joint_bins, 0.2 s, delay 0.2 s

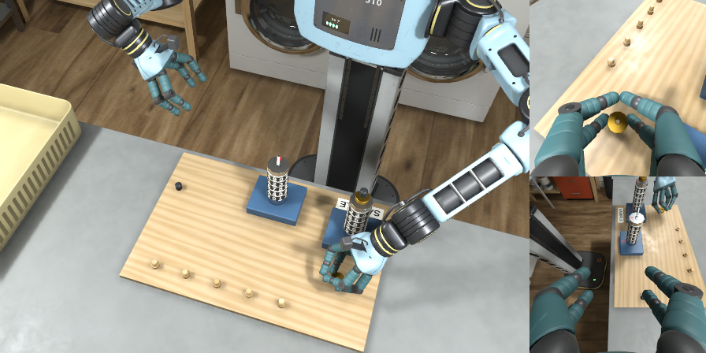R joints 40 64 -19 102 115 -102 27, 422 -258 249, -10 65 -75, 99 15 0, 71, tips 19 -44 131, 19 44 131, -19 44 131, -19 -44 131. L joints 95 48 -122 88 -64 23 -119, 594 165 62, 41 -51 -75, -77 -63 0, 0, tips 19 10 127, 19 -6 125, -19 -19 130, -19 19 130. Torso joints 731. Camera 1116 266 1111, -53 -26 -81, -44 90 0

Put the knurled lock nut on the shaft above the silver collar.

129 128 128 128 128 128 129 164 128 128 128 128 128 128 128 128 128 128 128 128 149 124 126 148 106 134 170 12 128 138 132 128 114 135 128 113 136 128 143 136 127
